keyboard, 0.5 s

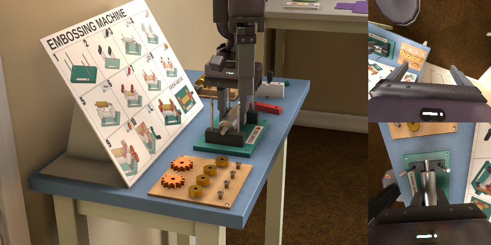R 93 438 1059, 0 100 0, -93 0 36, 33. L 82 242 755, 0 100 0, -6 0 -100, 110. Base. Camera 484, -1 39 92, 100 2 0

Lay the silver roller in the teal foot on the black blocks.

R> f4 w1 z17
